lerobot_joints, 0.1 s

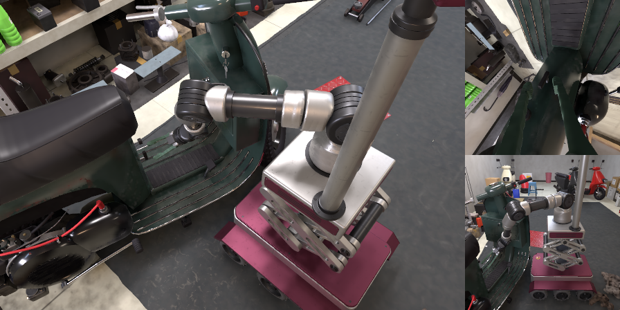R joints -35 87 -28 90 -24 -52 -12, 669 231 470, 62 43 -66, -79 27 -56, 45. Torso joints 36. Camera -135 646 1613, 39 -44 -81, -75 -66 0
{"j1.pos": -34.9, "j2.pos": 86.7, "j3.pos": -27.9, "j4.pos": 89.9, "j5.pos": -23.9, "j6.pos": -52.1, "j7.pos": -11.9, "grip.pos": 47, "t1.pos": 36.5}

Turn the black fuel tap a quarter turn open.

{"j1.pos": -35.0, "j2.pos": 87.4, "j3.pos": -27.6, "j4.pos": 87.9, "j5.pos": -23.8, "j6.pos": -50.7, "j7.pos": -11.6, "grip.pos": 47, "t1.pos": 36.4}
